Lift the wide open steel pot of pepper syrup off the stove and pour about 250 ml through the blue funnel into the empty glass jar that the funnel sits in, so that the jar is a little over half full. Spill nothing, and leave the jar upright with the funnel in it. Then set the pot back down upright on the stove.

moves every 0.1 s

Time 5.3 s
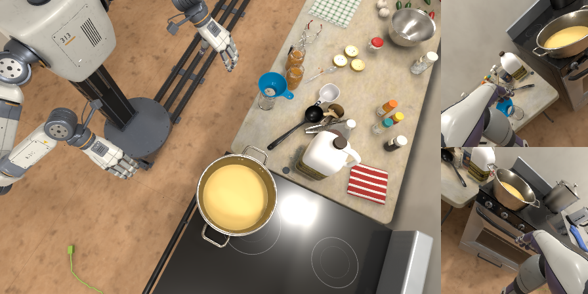C571 R413704309500600500585500447096t515488623i521606624m504606625r487607622l472604602e322683287 L493678391500600500415500553096t515512623i521394624m504394625r487393622l472396602e477646486

R499507500e503513499 L499507500e500511499
L500502500
hold
hold
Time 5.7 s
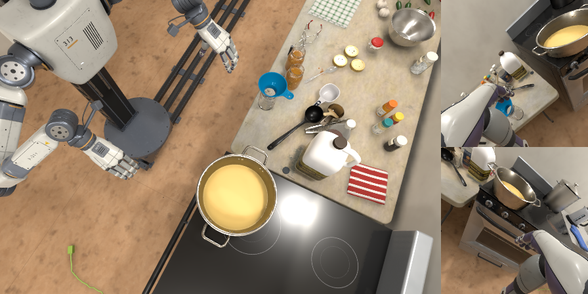C571 R413704309500600500585500447096t515488623i521606624m504606625r487607622l472604602e323687286 L493679391500600500415500553096t515512623i521394624m504394625r487393622l472396602e477649486

hold
hold
L499501499500500501500
L497501496498499503500
L494502491494499506500
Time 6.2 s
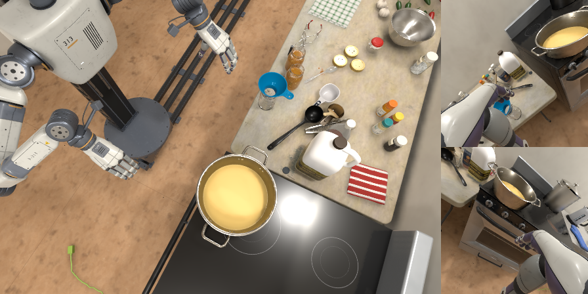C571 R413704309500600500585500447096t515488623i521606624m504606625r487607622l472604602e323687286 L492680390497600498415498552096t515512623i521394624m504394625r487393622l472396602e477649486

L490503486491498510500
L486503481489497515500e501502497
L483500476486496519500e501502497
L480496472483494524500e502506495
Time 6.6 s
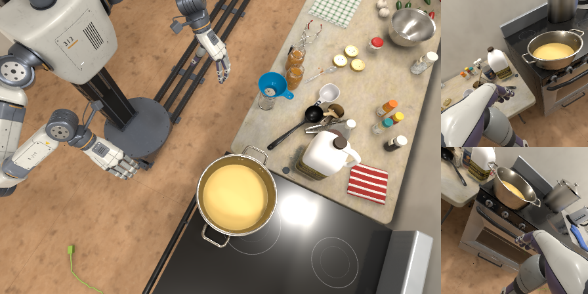C571 R413705309500600500585500447096t515488623i521606624m504606625r487607622l472604602e323687286 L485680380473594479414487549096t515512623i521394624m504394625r487393622l472396602e478651485

L478493468481492529500e503509494
L478487466480489533500e503509493
L479480464478487538500e503512493
R500501500 L483471464478486544500e503513493
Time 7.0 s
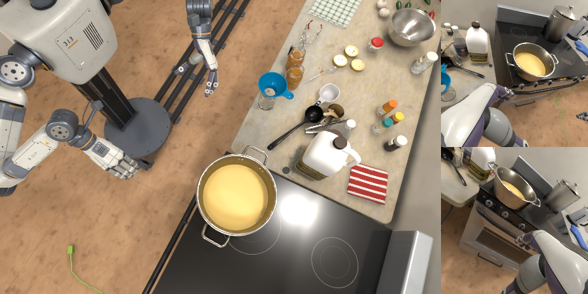C571 R413705309500600500585500447096t515488623i521606624m504606625r487607622l472604602e323687286 L474672364438558447421457544096t515512623i521394624m504394625r487393622l472396602e479655481

L490463465477484549500e503515492
L501456467478481554500e503516491
L514453471479481558500e502516492
L528452477479480562500e502517492
